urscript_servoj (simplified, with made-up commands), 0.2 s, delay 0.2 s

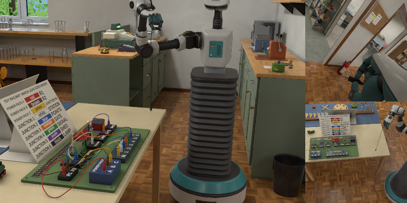R joints 70 55 101 102 -101 -7, 465 -329 1270, 25 32 -92, 58 71 40, 1, tips 18 35 106, 19 56 108, 6 45 62, -10 43 56, -22 42 51. Torso joints 294. Base. Camera 2496 7 1416, -95 -17 -26, -18 98 2
servoj([1.2284, 0.9636, 1.7712, 1.7802, -1.7647, -0.1262])
rq_move(253)
set_thumb([0.018, 0.035, 0.106])
set_index([0.019, 0.056, 0.108])
set_middle([0.006, 0.045, 0.062])
set_ring([-0.010, 0.043, 0.056])
set_little([-0.022, 0.042, 0.051])
set_torso([0.294])
set_base([0.000, 0.000, 0.0000])

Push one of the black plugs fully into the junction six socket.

rq_move(255)
set_thumb([0.019, 0.041, 0.102])
set_index([0.020, 0.050, 0.104])
set_middle([0.006, 0.045, 0.063])
set_little([-0.021, 0.041, 0.052])
